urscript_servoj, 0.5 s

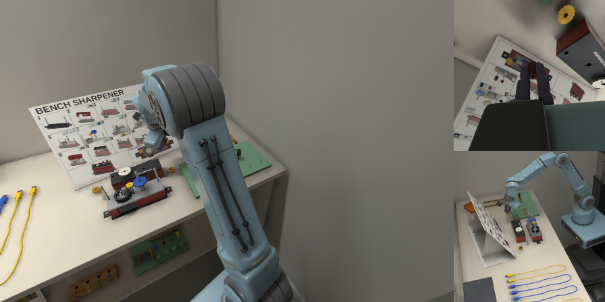R joints 0 24 -6 95 -19 54 125, 609 -65 114, 25 -13 -96, -58 77 -25, 10. Torso joints 351. Base. Camera 5 130 549, 59 -50 -64, -64 -76 0
servoj([-0.0003, 0.4182, -0.1123, 1.6503, -0.3269, 0.9445, 2.1823])
rq_move(219)
set_torso([0.351])
set_base([0.000, 0.000, 0.0000])

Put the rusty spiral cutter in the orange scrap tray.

servoj([0.1430, 0.5476, -0.1792, 1.5049, -0.1702, 0.7933, 2.2860])
rq_move(231)
set_base([0.000, 0.000, 0.0003])
